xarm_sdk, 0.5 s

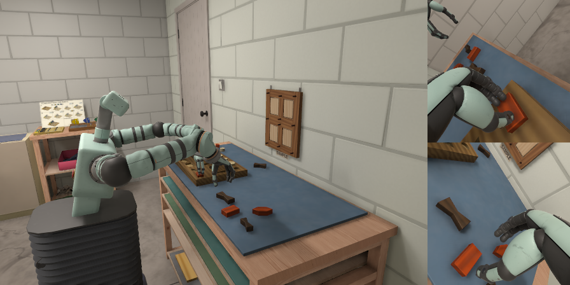R 496 -458 150, 0 -4 -100, 97 26 -1, 50, tips 13 8 104, 17 70 106, 4 71 105. L 524 -127 70, 0 0 -100, 13 99 0, 19, tips 13 -25 104, 17 -56 105, 3 -57 104. Base. Camera 91 -1327 568, 38 89 -27, 91 -40 -3
right.set_servo_cartesian([495.8, -458.0, 149.7, -179.4, 2.1, 105.0])
right.set_gripper_position(532)
right.move_thumb(12.7, 7.8, 104.3)
right.move_index(17.3, 70.5, 105.7)
right.move_middle(3.5, 71.2, 105.2)
left.set_servo_cartesian([524.0, -127.5, 70.2, -179.9, -0.1, 172.8])
left.set_gripper_position(197)
left.move_thumb(12.7, -25.2, 103.6)
left.move_index(17.4, -56.3, 104.6)
left.move_middle(3.4, -56.7, 104.4)
base.move(0.0, 0.0, 0.0)

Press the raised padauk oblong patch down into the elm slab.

right.set_servo_cartesian([496.2, -457.9, 149.4, -179.4, 2.2, 105.0])
right.set_gripper_position(531)
right.move_thumb(12.8, 7.8, 104.4)
right.move_index(17.6, 70.9, 105.7)
left.set_servo_cartesian([525.7, -127.2, 55.2, -179.8, -0.1, 172.8])
left.set_gripper_position(325)
left.move_thumb(12.5, -16.0, 105.1)
left.move_index(18.5, -60.5, 105.5)
left.move_middle(3.4, -58.2, 105.0)
base.move(-0.2, -0.1, 0.0)
